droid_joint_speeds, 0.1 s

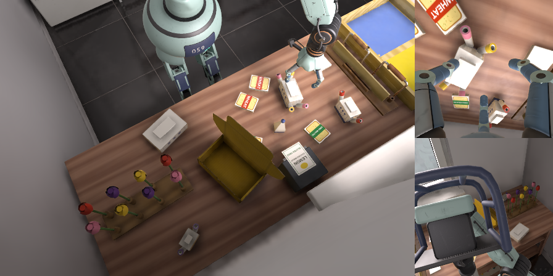R joints -30 37 104 -7 32 -38, 408 255 95, 0 0 -100, 27 96 0, 99, tips 0 -58 146, 50 29 147, -50 29 146. Torso joints 278. Base. Camera 758 -336 1007, -32 15 -93, 50 86 -3

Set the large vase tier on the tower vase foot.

[0.22, -0.02, -0.03, 0.05, 0.03, -0.21, 0.30, 0.000, 0.000, 0.000, 0.000, 0.000, 0.000, 0.000, 0.000, 0.000, 0.000, 0.000, 0.000, 0.00]
